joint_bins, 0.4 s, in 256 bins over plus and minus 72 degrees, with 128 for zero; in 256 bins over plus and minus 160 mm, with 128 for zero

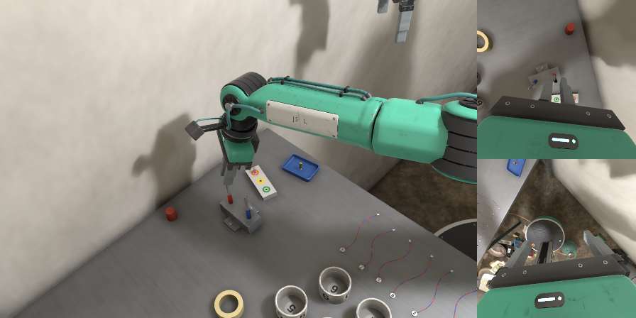R joints -26 133 44 124 -54 77 -125, 435 -249 299, 0 0 -100, 0 -100 0, 110. L joints 97 -7 -115 35 102 -70 52, 824 -31 123, 29 4 -96, 16 -99 1, 15. Torso joints 636. Camera 764 568 818, 3 -68 -73, -99 7 -11

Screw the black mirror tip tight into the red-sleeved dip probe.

128 128 128 128 128 128 128 255 124 117 127 107 126 117 154 1 128
